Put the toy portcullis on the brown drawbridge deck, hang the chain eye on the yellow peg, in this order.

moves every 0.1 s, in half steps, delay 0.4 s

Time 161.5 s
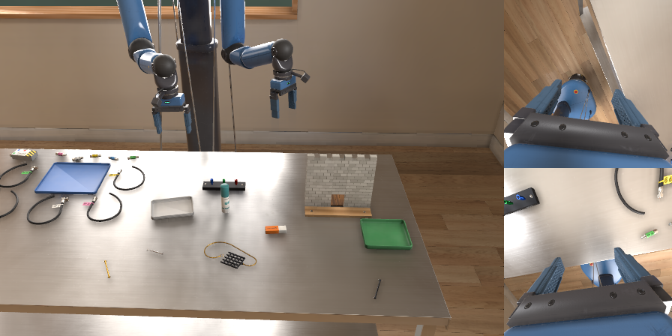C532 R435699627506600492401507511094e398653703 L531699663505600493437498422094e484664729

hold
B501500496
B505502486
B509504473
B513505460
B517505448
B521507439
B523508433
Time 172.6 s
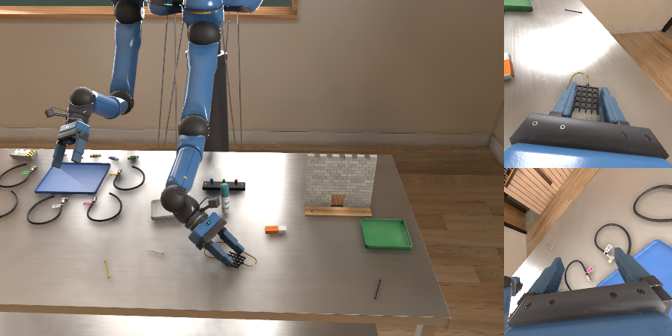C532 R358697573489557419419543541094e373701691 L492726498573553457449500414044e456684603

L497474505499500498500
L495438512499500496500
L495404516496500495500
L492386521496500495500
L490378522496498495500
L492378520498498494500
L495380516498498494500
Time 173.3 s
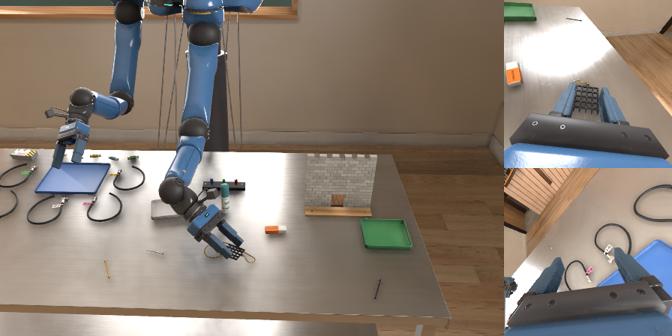C532 R358698573489557419419543541094e373701691 L491714500573551456448500414044e455688606

L494380514
L494378514499500498500
L496376514
L495378512
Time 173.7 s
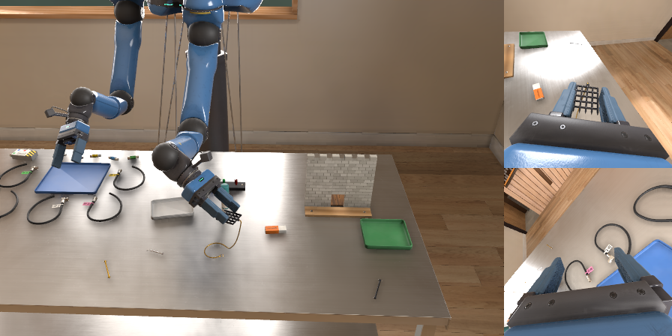C532 R358697573489557419419543541094e373700691 L489687505575548455449500414044e453687606

L495382512
L497394509
L496410508
L498434507
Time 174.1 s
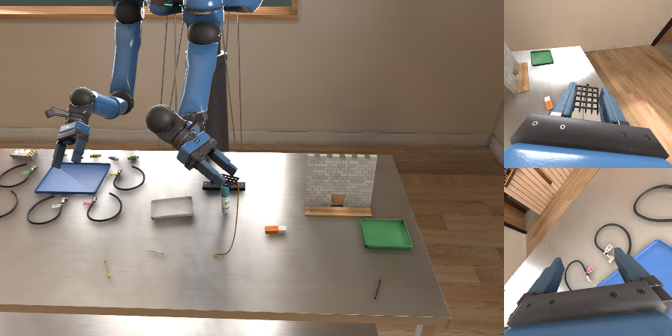C532 R358697573489557419419543541094e373701691 L488660508576547454448500414044e452678599

L499454504
L501476502
hold
hold
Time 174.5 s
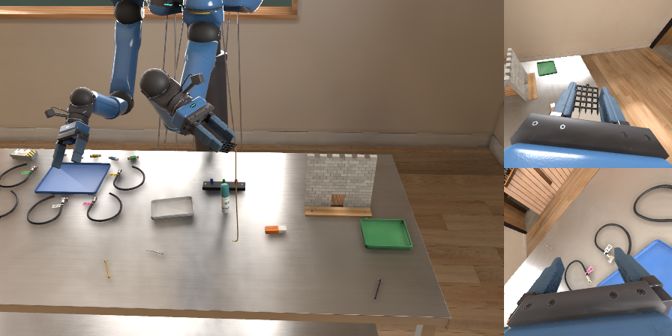C532 R358697573489557419419543541094e373701691 L487640510576547455448500414044e451668593

hold
B499500499
B494502497
B486504493
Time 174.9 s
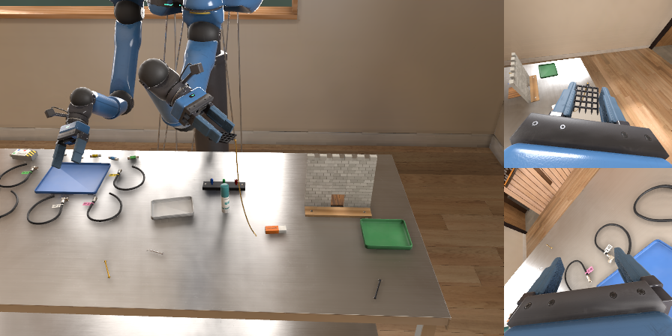C532 R358697573489557419419543541094e373701691 L488637510576547455449500414044e450666593

B478506489
B471509485
B464511482
B458513478
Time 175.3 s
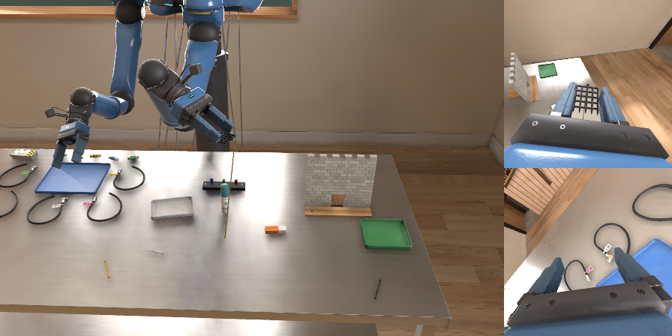C532 R358698575489558419420543542094e376701694 L487637510575547454448500415044e451666594

B453514475
B448516473
B444517471
B440519469
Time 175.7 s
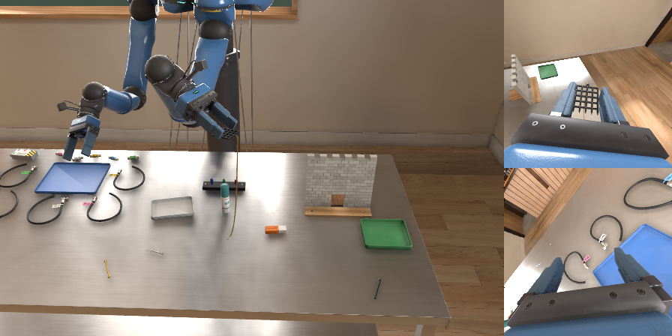C532 R364698588484557420422543546094e388700705 L489637517572547450443500418044e458666602

B438519468
B437520467
B436520466
B436520466
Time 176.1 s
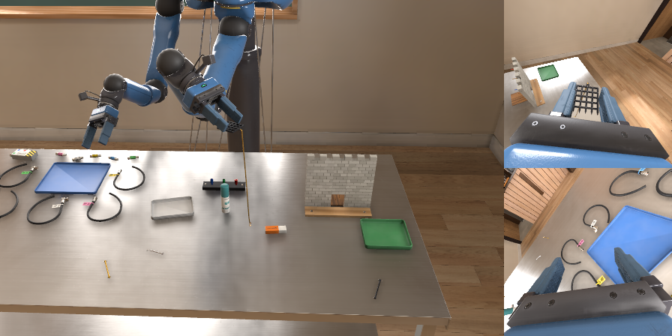C532 R375698609477557421427543553094e409701723 L493637526568547443436500423044e469666613

B438520467
B440519469
B442518470
B446516472
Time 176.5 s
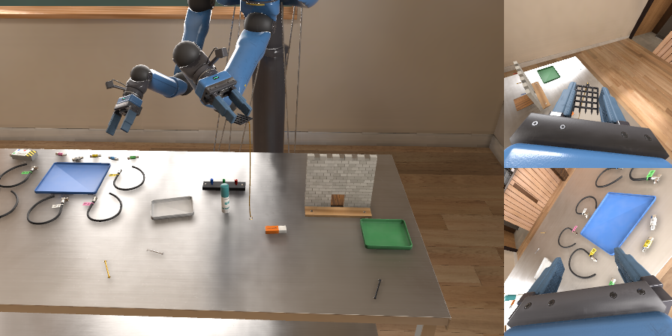C532 R389697631469557424433543560094e435701741 L498637536561547437428500431044e483666625

B451515475
B457513478
B463511480
B469509483
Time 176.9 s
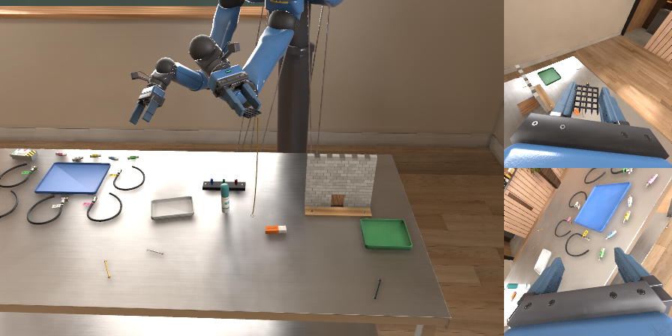C532 R404697649462557428439543566094e460701754 L504637544555547431422500438044e497666634

B476507487
B483505492
B491503496
hold
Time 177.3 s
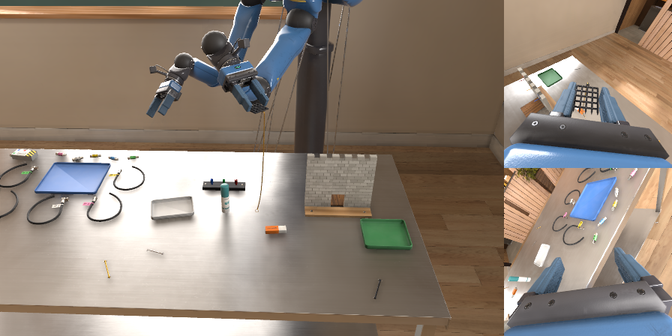C532 R415697660457557430443543570094e477701762 L508637549550547428418500443044e507666640

hold
hold
hold
hold
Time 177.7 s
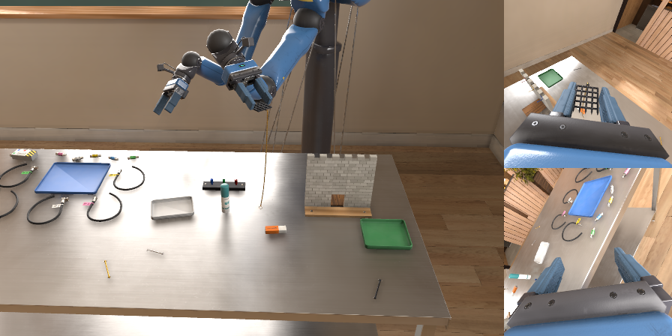C532 R418697663456557431444543571094e482701763 L509637551549547427417500444044e510666641

hold
hold
hold
hold
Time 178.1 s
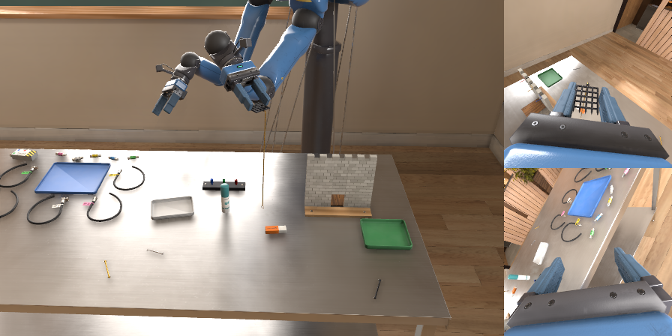C532 R418697663456557431444543571094e482701763 L508637551549547427417500444044e510666641

hold
hold
hold
hold
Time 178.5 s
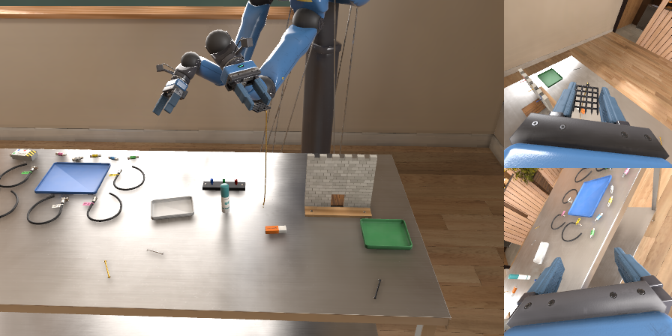C532 R418698663456557431444543571094e482701763 L508637550549547427417500444044e510666641

hold
hold
hold
hold
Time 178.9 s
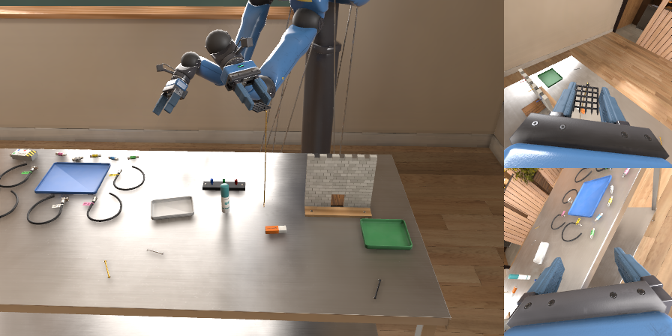C532 R418697663456557431444543571094e482701763 L508637551549547427417500444044e510666641

hold
hold
hold
hold
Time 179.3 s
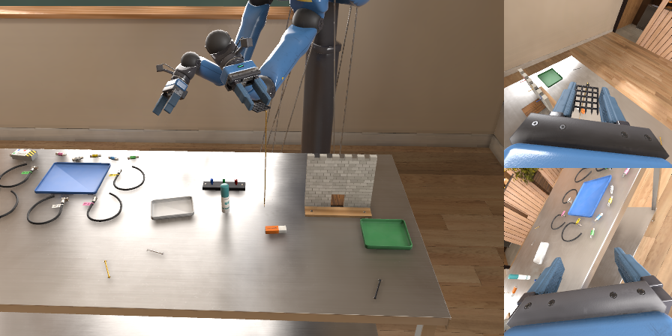C532 R418697663456557431444543571094e482701763 L508637551549547427417500444044e510666641

hold
L513500500
L525502498500502500500
L531508498500510500500
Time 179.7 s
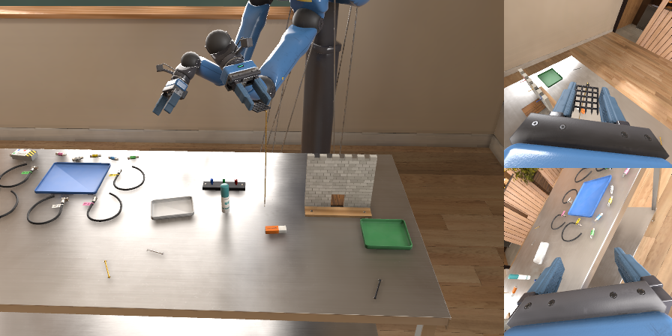C532 R418697663456557431444543571094e482701763 L508637551549547427417500444044e510666641

L532512500500518500500
L535520504500526500500
L538530507500530500500
L542546512500524500500
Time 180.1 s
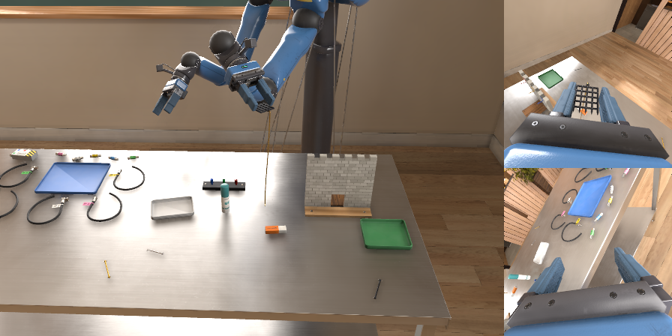C532 R418697663456557431444543571094e482701763 L513638550547547425415500447044e513669641

L542558518500516500500
L531558530
L515552541
L501532548500498500500
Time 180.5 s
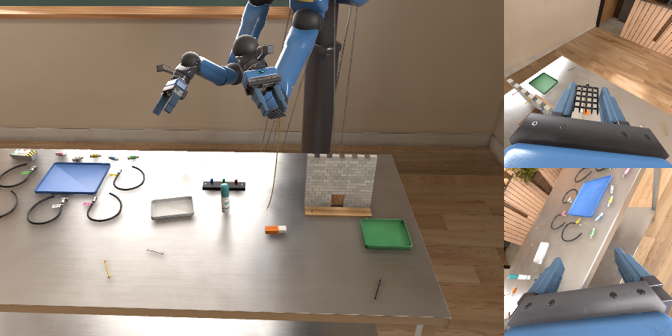C532 R418697663456557431444543571094e482701763 L521645552531547418406500465044e523681644

L491512551500496500500
L487502552500494500500
L487500552500492500500
L487500552502492499500
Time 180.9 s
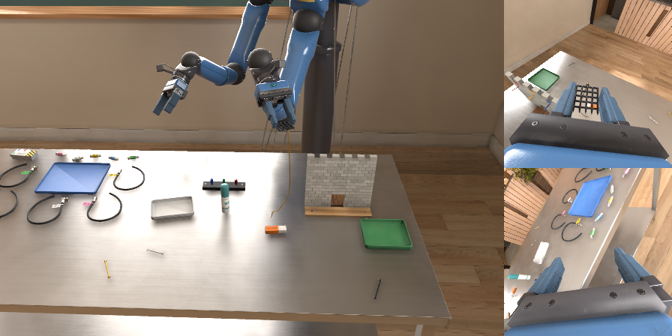C532 R418697663456557431444543571094e482701763 L525656560528547416405500468044e528693652

L487500552502494499500
L485500553500494500500
L485502553500494500500
L490508556500496500500
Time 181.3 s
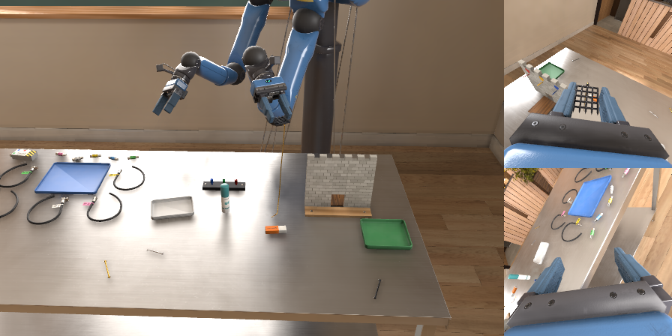C532 R418697663456557431444543571094e482701763 L523657572533547418407500463044e525696658

L497518558
L514542556500506500500
L533568550500512500500
L551582530502514499500
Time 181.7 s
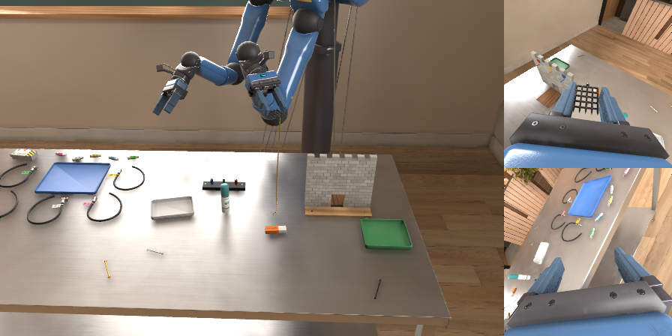C532 R418697663456557431444543571094e482701763 L520658584535547419408500460044e522699664

L561588506502512499500
L559588481503508501500
L557586461505502503500
L555582449
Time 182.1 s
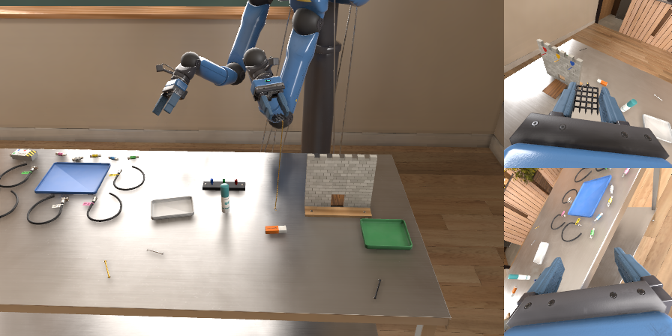C532 R418697663456557431444543571094e482701763 L527671594529547417406500467044e533711679

L555580442504498501500
L555576442505498503500
L553572448
L549562457503500501500
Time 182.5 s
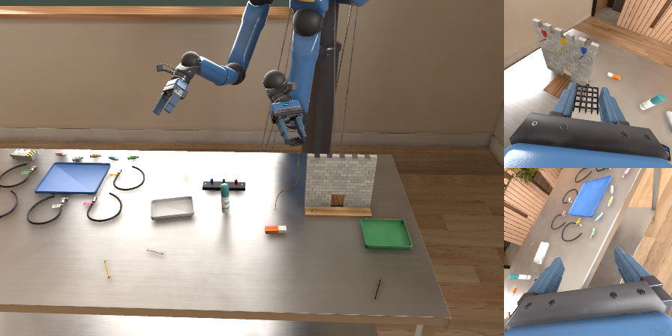C532 R418697663456557431444543571094e482701763 L540691586526550417405500470044e545716689

L543552465504500501500
L534538474
L524526482
L512514490
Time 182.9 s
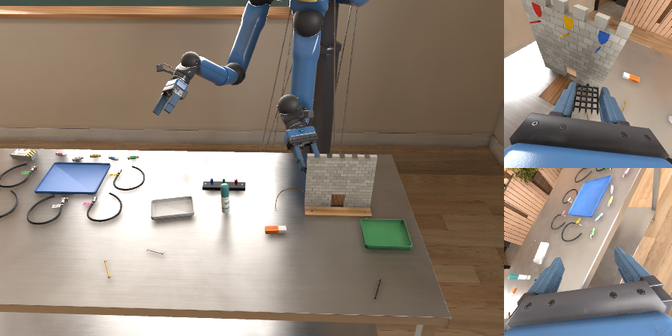C532 R418697663456557431444543571094e482701763 L551707574526553419405500469044e550717689

L503504497
hold
hold
hold
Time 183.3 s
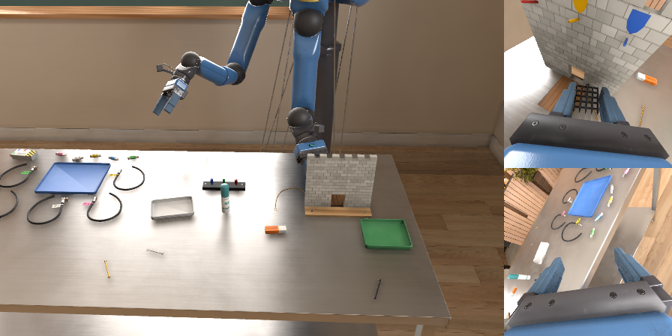C532 R418697663456557431444543571094e482701763 L557714570526554420405500469044e551717689

L500498500
L500496500
hold
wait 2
L523512493
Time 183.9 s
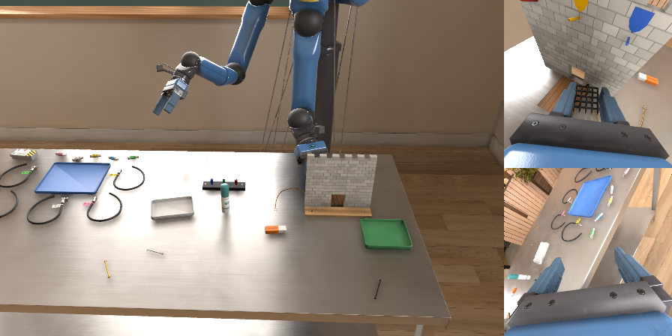C532 R418697663456557431444543571094e482701763 L557714570526554420405500469044e551717689

L544524486503498501500
L546528487
L541526495500500500500
L530526507
L519524515
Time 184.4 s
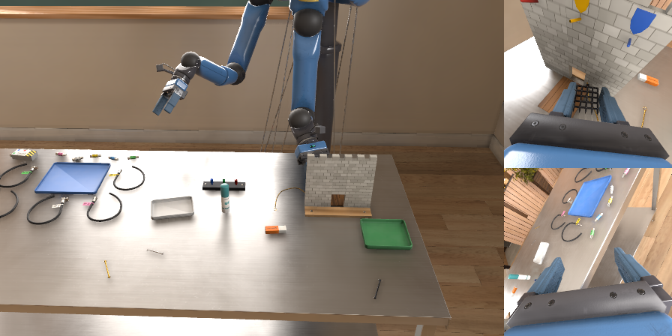C532 R418697663456557431444543571094e482701763 L560715569526554420405500469044e552716688

L511518513
L504512511
L502508508
L501506504500500500513
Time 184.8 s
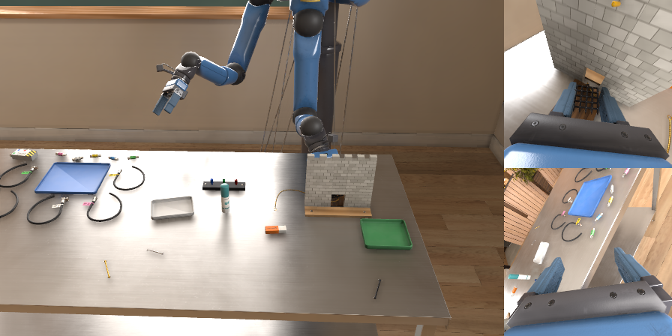C532 R418697663456557431444543571094e482701763 L568722568526555421405500468044e554717691

L501504502
hold
hold
hold
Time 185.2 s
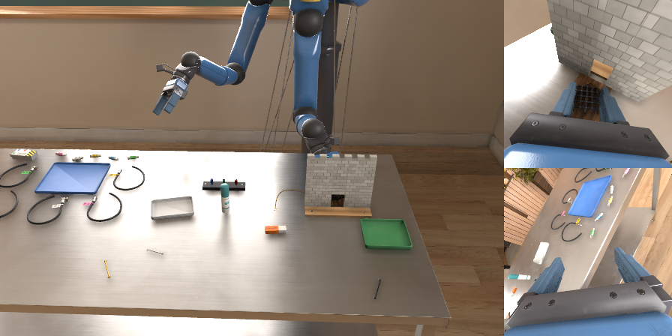C532 R418697663456557431444543571094e482701763 L569724570527554420405500468044e554718693

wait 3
L501500502
hold
hold
L497472509
L487446519500502500477
L452446515500508500500
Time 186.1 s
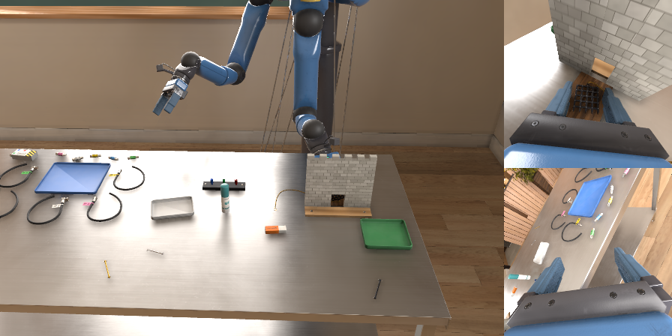C532 R418697663456557431444543571094e482701763 L569725571527554420405500468057e554718693

L416462506500514500500
L390472497500520500500
L379482490500524500500
L380496473500524500500
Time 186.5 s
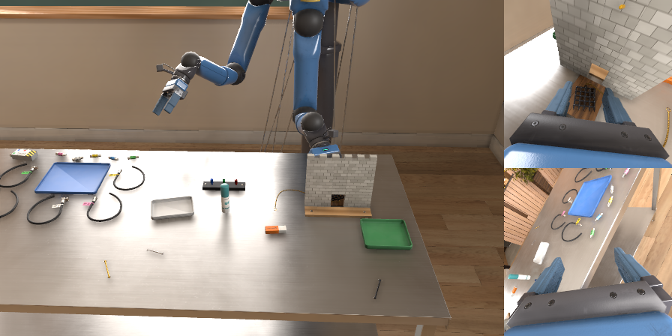C532 R418697663456557431444543571094e482701763 L564716574524555420404500471057e553718693

L387512456500524500500
L409526445501522502500
L431532442501518502500
L453528452
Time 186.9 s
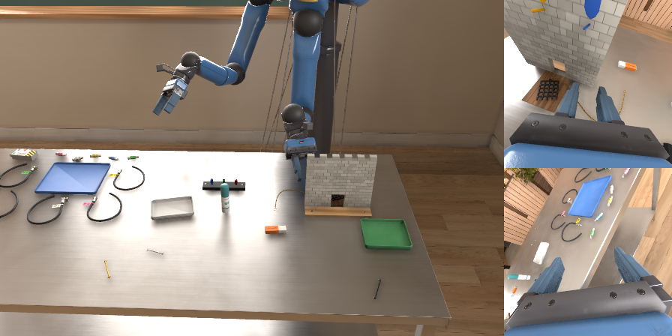C532 R418697663456557431444543571094e482701763 L538712571511554417401500487034e549717689

L471520467498504501500
L484510484
L496502495500502500500
L500498500
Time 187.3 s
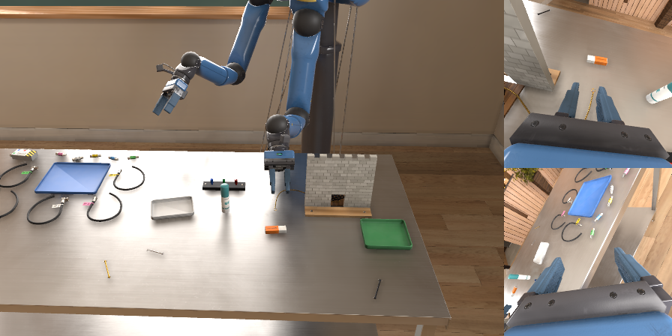C532 R418697663456557431444543571094e482701763 L522719560501555416400500499034e544714681

hold
hold
L501516491500500500496
L501530485
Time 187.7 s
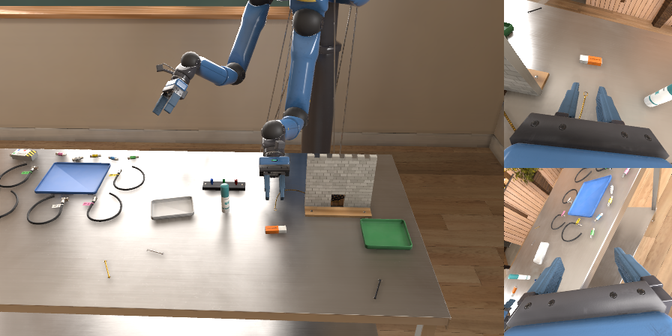C532 R418697663456557431444543571094e482701763 L520720558500555416400500500034e544713679

L501526489498500501500
L501514497
L501508502500500500496
L501506502
L500504500500500500496
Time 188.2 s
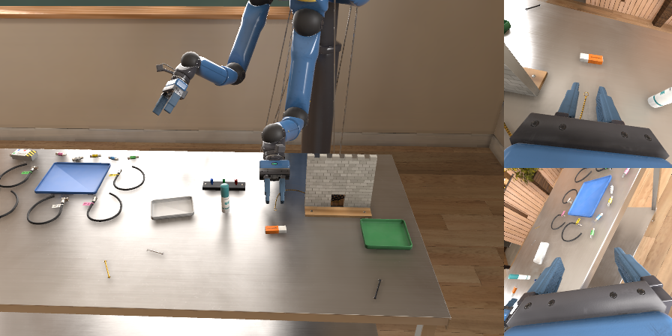C532 R418697663456557431444543571094e482701763 L520724556500554416400500500034e544713679

hold
L500502500500500500496
hold
L500502500503500501496
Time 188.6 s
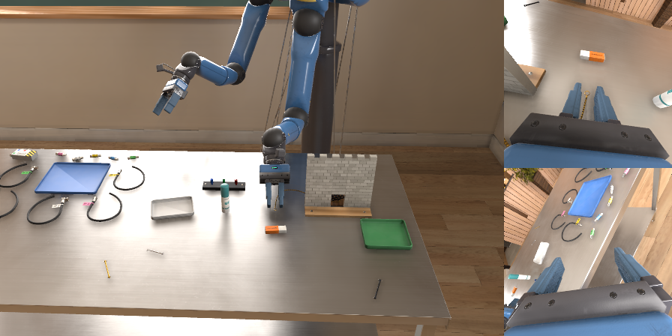C532 R418697663456557431444543571094e482700763 L520726556500554416400500500022e544713679

hold
L500502500500500500496
hold
L497502499500500500497
